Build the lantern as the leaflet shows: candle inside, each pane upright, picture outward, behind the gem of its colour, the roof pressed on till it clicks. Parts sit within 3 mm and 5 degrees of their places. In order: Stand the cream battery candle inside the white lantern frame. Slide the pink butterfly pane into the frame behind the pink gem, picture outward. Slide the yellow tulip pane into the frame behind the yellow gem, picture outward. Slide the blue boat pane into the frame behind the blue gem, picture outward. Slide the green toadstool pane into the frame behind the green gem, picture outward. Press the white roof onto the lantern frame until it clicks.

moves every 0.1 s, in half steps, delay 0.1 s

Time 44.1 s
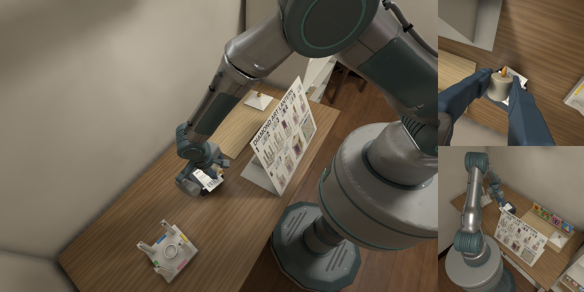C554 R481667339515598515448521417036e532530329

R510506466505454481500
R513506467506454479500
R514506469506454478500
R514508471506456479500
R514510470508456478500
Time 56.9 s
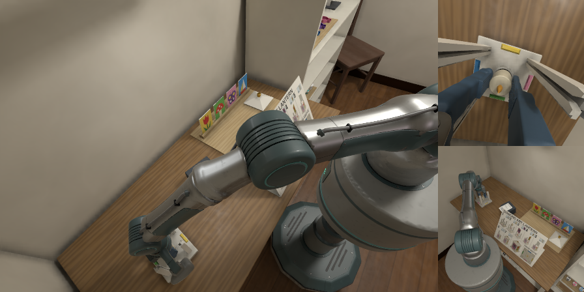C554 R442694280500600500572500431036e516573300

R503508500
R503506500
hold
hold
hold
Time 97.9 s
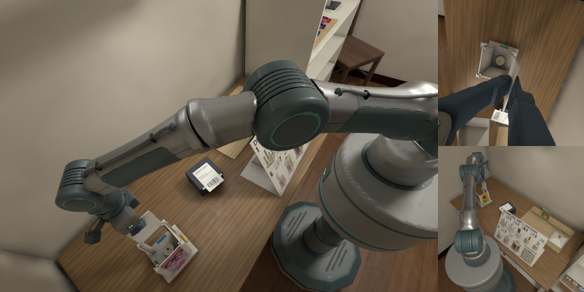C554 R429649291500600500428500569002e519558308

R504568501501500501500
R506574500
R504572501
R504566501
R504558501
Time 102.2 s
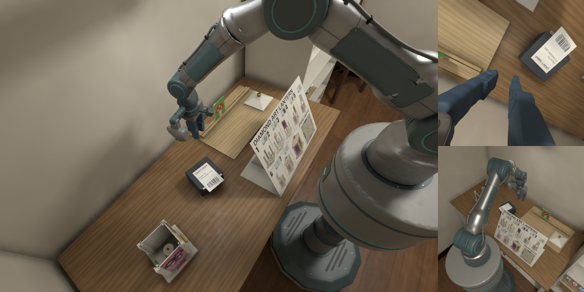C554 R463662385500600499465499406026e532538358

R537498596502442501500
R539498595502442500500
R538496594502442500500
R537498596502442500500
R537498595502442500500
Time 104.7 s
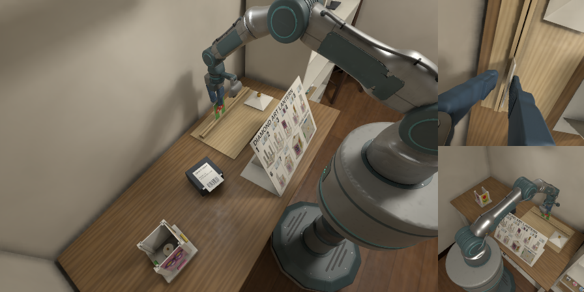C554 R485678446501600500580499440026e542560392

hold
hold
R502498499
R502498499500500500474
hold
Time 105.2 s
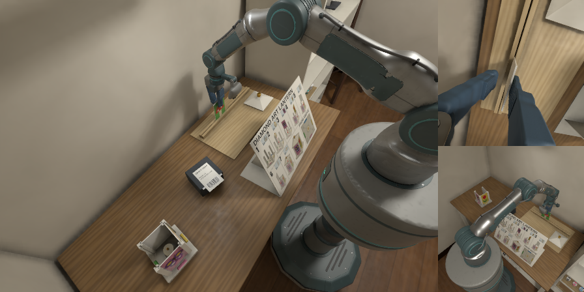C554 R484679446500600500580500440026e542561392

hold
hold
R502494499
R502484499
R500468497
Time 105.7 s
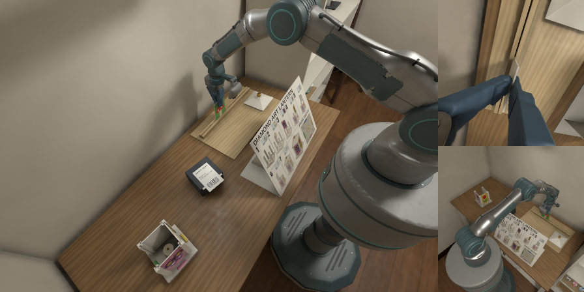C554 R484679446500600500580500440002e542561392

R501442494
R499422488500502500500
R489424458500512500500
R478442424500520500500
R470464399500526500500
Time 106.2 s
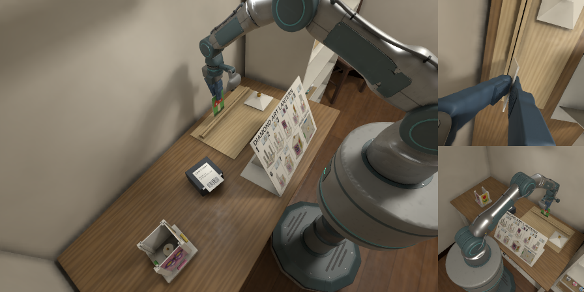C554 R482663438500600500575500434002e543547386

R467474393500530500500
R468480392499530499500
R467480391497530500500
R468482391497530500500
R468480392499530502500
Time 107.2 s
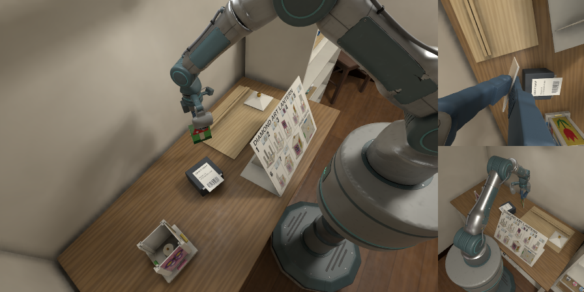C554 R465655386501600501534500406002e536533359

R470480392497530501500
R468478392498530499500
R469478393500530500500
R470480392500530502500
R470480393498530502500
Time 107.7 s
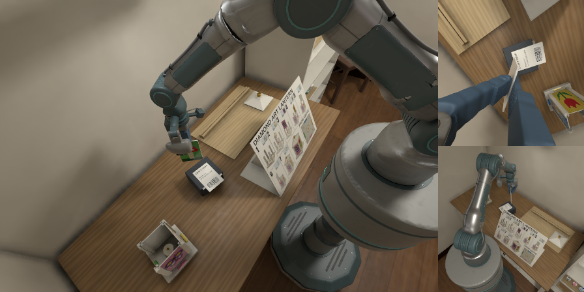C554 R457650359501600501507501400002e533531344

R470480393498530500500
R469480394498530500500
R469480394498530500500
R471480393498530500500
R471480391500530502500
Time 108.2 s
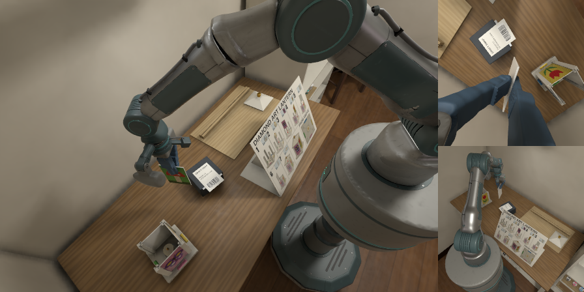C554 R448646331501600500480500402002e530532330

R471480392500530502500
R471480394498530501500
R469480394498530501500
R469480394498530501500
R470480392498530501500
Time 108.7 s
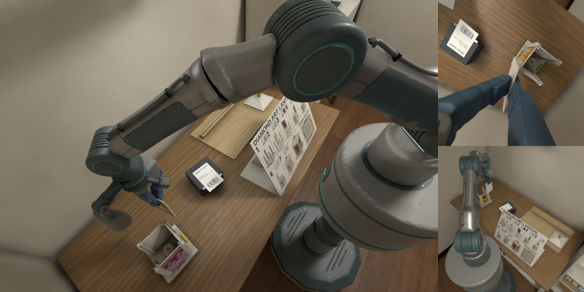C554 R438641301501600500452501412002e526541313

R471480393498530501500
R472482395498528501500
R476490407498526501500
R479500425498522501500
R489512457
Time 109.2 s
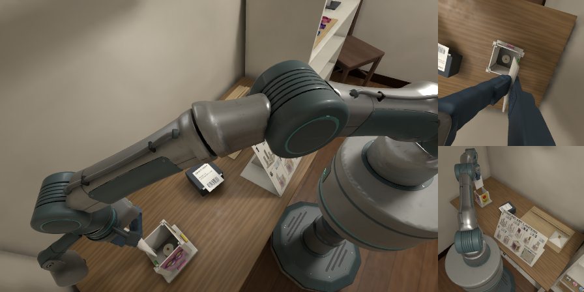C554 R431639276501600500432500426002e521556301

R498520483499504501500
R503514500
hold
hold
hold
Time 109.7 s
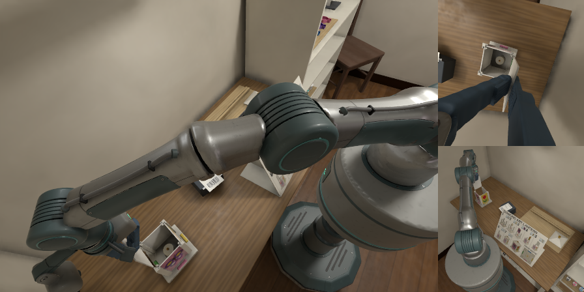C554 R430642274500600499431499428002e520559300

R507504502503500500500
R508512500
R507518499
R506522500
R504536502
R504550502
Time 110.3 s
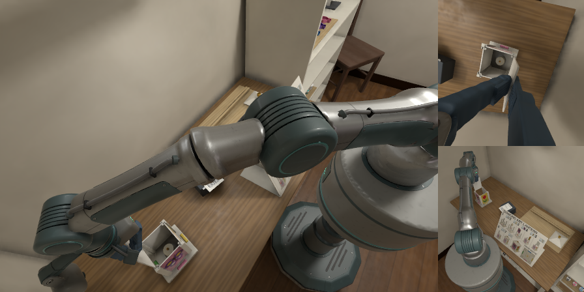C554 R430646274500600500431500428002e520561299

R504564502
R503568500
R506572500
R506572500
R504568502
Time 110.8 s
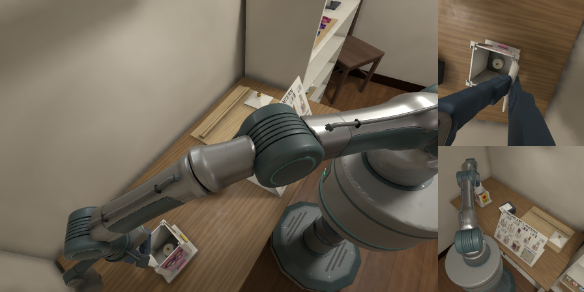C554 R430664274500600500431501428002e517571298

R504560502
R503542500
R506526500
R506510500
R504500502501500501500
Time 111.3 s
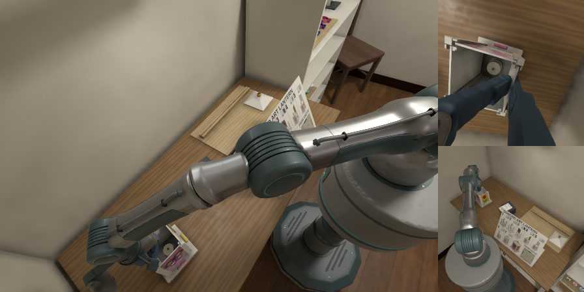C554 R430677274500600500431500428002e516578298

R503498500
hold
hold
R504498502499500501520
hold
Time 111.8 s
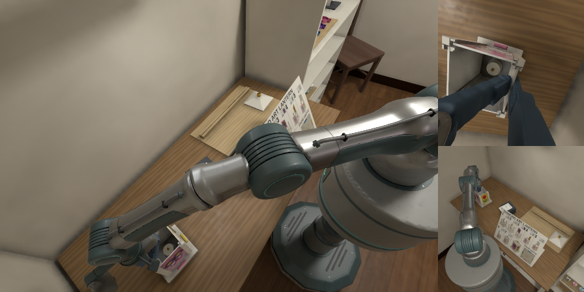C554 R430677274500600501431501428002e516579298

hold
hold
R503492500
R503482497
R503468497
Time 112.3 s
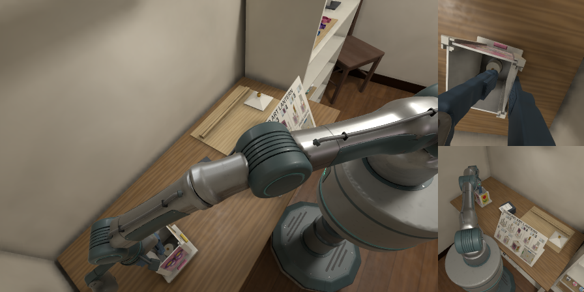C554 R430677274500600500431500428026e516578298

R501440499
R507420507
R523424539
R542448573501498499500
R553478596
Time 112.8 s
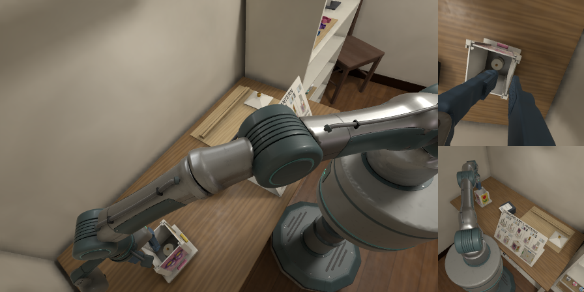C554 R431663276499600500431500427026e518566300

R557498601500498500500
R559508601500498500500
R559506601
R557506603501498499500
R558506604501498499500
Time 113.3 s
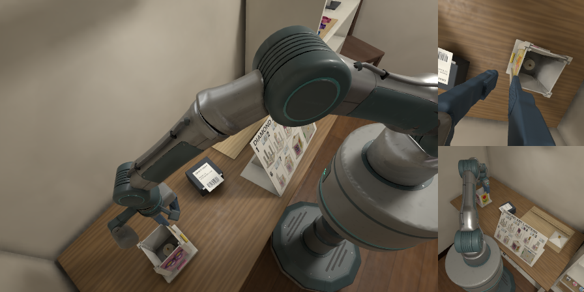C554 R445662301499600500433499426026e524544313

R557506605501498499500
R558506604501498499500
R557508602
R556508602501498499500
R557506604
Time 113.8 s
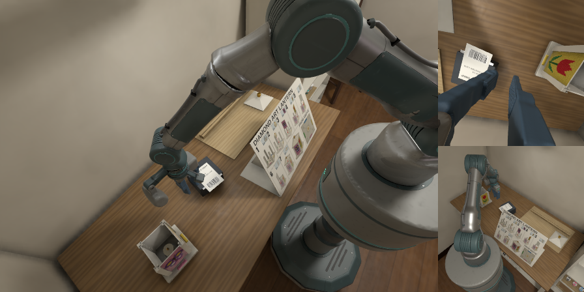C554 R460665330500600500434500425026e529534330

R559506603500498500500
R558506603500498500500
R558506603
R557506604502498499500
R559508602502496499500
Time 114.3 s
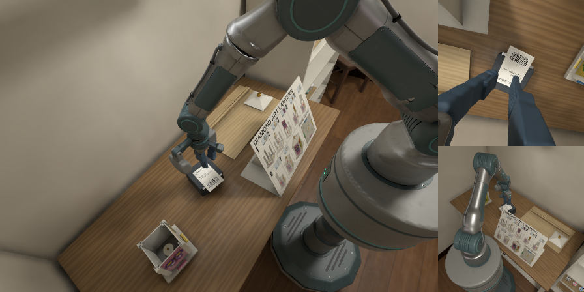C554 R473667354500600500435499424026e534530342

R558508603
R557508603
R557506604502498499500
R557506604
R558508603
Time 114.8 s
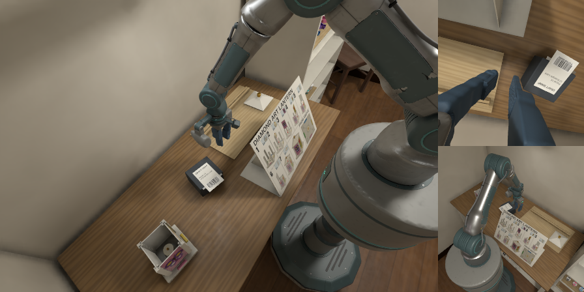C554 R487670380500600499437500422026e539529358

R559508602502498499500
R557508603
R558506602503498500500
R558508602
R557506602500498500500
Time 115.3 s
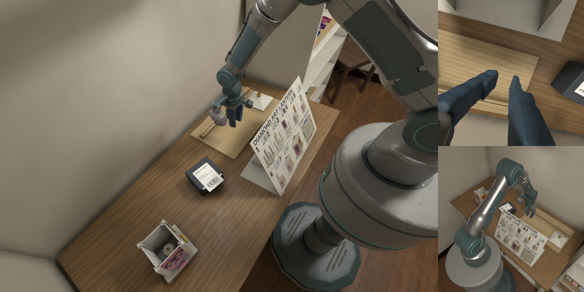C554 R502672407500600500439500421026e547531374

R557508603
R557508603502498499500
R557508600
R556506600502498499500
R556506601502498499500
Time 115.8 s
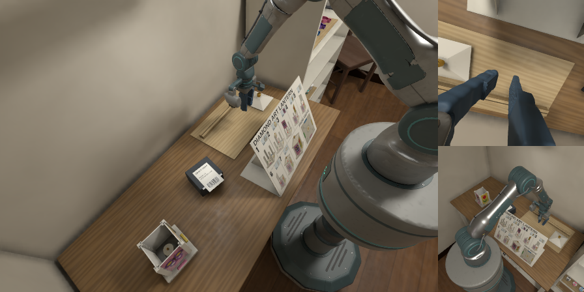C554 R516675433501600499440500420026e555536389

R557508602503498500500
R555508601503498500500
R555508598502498499500
R549512591502498499500
R542518575
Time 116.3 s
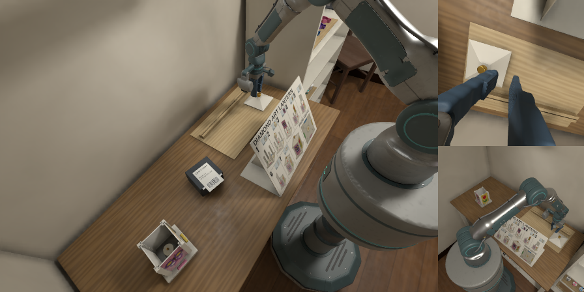C554 R531678462501600499442500419026e567547405

R526524546
R511526515
R500516497
R499504496
hold
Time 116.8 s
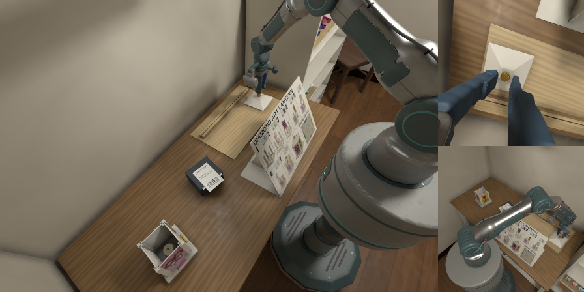C554 R536684470501600500442500419026e568553409

hold
hold
hold
R496496495
R495496494
R498498494500498500500
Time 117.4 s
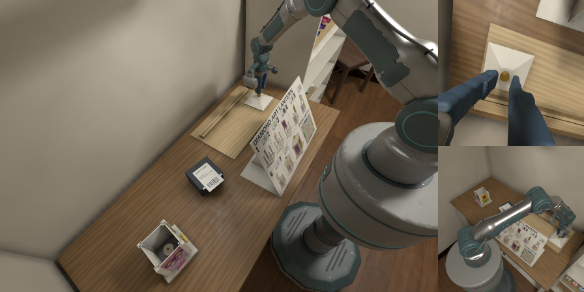C554 R536684470501600500442501419026e568553409

hold
hold
R502506499500502500512
R500516500
R500532500
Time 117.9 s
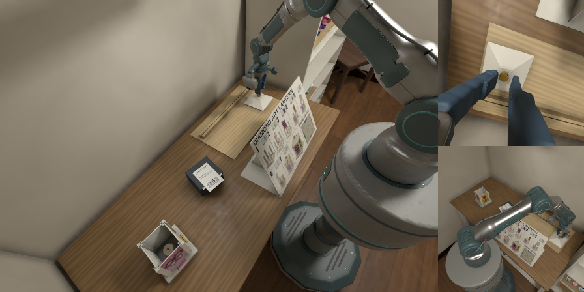C554 R536685470501600500442500419026e568554409

R503538500
R504536499
R504522502
hold
R502500499
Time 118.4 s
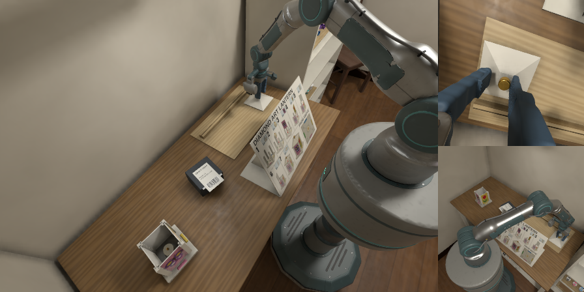C554 R536693471501600500442500419038e567561412

hold
hold
R500496497500500500462
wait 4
R500498497
hold
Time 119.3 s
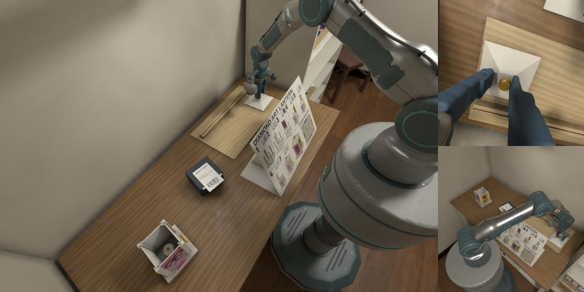C554 R536693471501600500442500419024e567561412

hold
R500492497
R500478497
R498454494
R495426486
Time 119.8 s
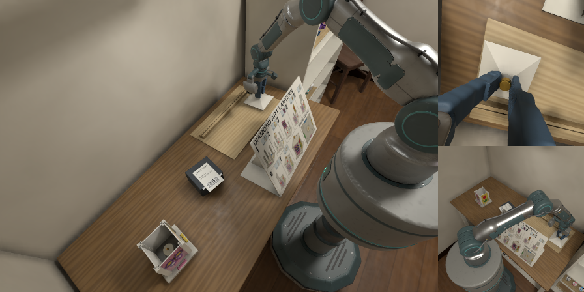C554 R536689471501600500442500419020e568557411

R483422466
R465440431
R451466405500502500500
R446478394
R447480393498502501500
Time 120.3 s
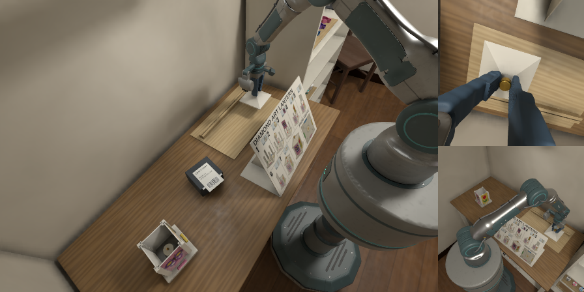C554 R528677456501600501441501419020e565544403

R447480395498502501500
R447480395
R445482394498502501500
R445482394498504501500
R448482394
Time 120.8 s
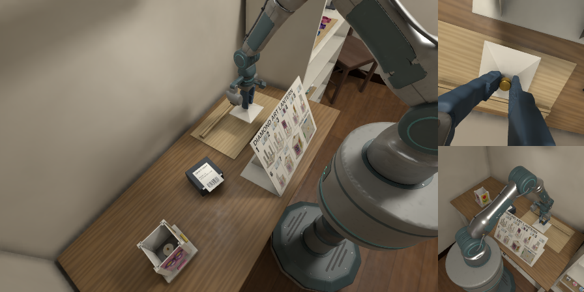C554 R515673430500600500440500420020e556534388

R447480395
R448480394500502500500
R448480394
R448480396497502500500
R448480396497502500500
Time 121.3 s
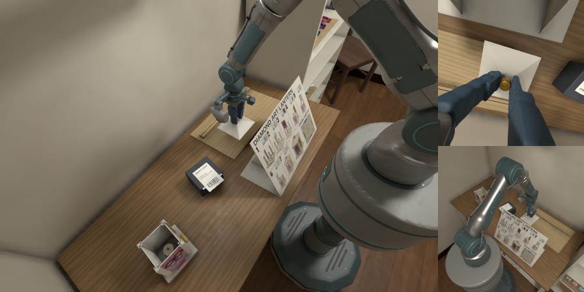C554 R499668400501600500438501422020e546527369

R447482396498502501500
R447482396498502501500
R448480395498502501500
R448480395498502501500
R447480396498502501500
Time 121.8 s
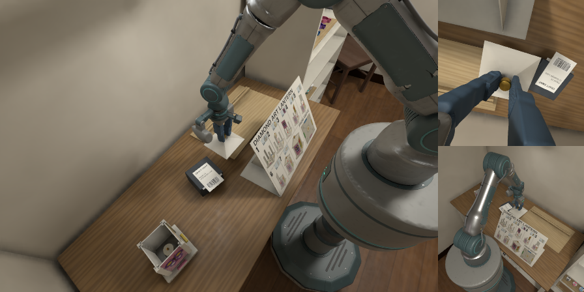C554 R487665377501600500436501423020e541525356

R448482397498502501500
R449482396498502501500
R449482397498502501500
R450480395498502501500
R451480397498502501500
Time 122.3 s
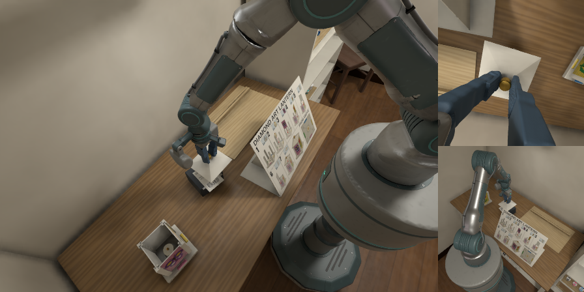C554 R473661350501600500435501424020e536526340

R450480397498502501500
R447480397498502501500
R448480396499502501500
R449480398499502501500
R450480397499502501500
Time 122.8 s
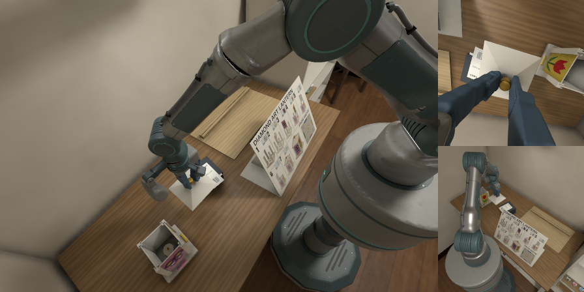C554 R459656323500600500433500426020e532530326

R450482397499502501500
R449480397499502501500
R450480399499504501500
R451480398
R453486401
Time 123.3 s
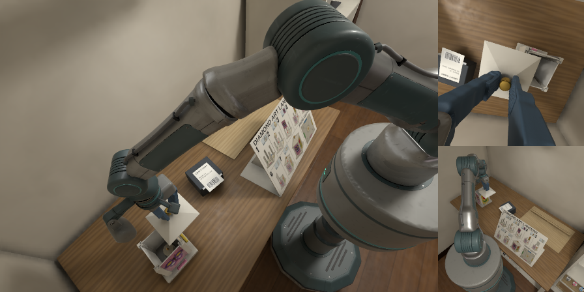C554 R445652297500600500431500428020e527539312

R457492409499502501500
R468504434
R485518467
R499520493
hold
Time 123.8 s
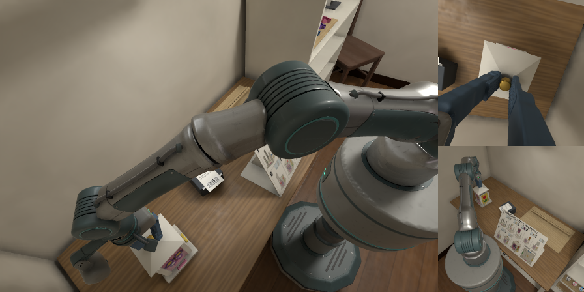C554 R436654280500600500430500428020e522553303

hold
R504496501
hold
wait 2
R506496503
R507496504
